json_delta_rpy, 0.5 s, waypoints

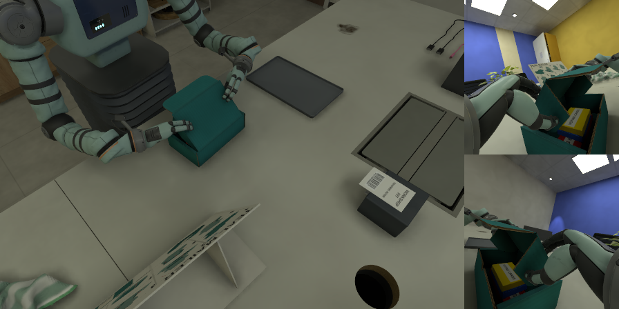R 462 -86 862, 1 79 -61, 72 42 56, 44, tips 15 12 104, 18 69 105, 4 67 105. L 465 97 863, -2 -78 -62, -69 46 -55, 44, tips 14 -11 104, 18 -68 105, 3 -68 105. Base. Camera 953 -413 1470, -41 45 -79, 76 65 -3

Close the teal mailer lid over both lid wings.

{"right": {"position": {"x": 4.4, "y": -19.1, "z": 5.4}, "rotation": {"roll": 0.0, "pitch": 6.2, "yaw": -5.2}, "grip": 0.93, "thumb": {"thumb_x": -1.9, "thumb_y": -17.3, "thumb_z": 0.5}, "index": {"index_x": 0.1, "index_y": 12.9, "index_z": -0.4}, "middle": {"middle_x": 0.0, "middle_y": 15.0, "middle_z": -0.4}}, "left": {"position": {"x": 1.7, "y": 3.1, "z": -11.9}, "rotation": {"roll": -5.5, "pitch": -0.1, "yaw": -6.8}, "grip": 0.52, "thumb": {"thumb_x": -1.0, "thumb_y": -1.0, "thumb_z": 0.0}, "index": {"index_x": -0.1, "index_y": 1.1, "index_z": -0.1}, "middle": {"middle_x": 0.8, "middle_y": 0.4, "middle_z": 0.0}}}
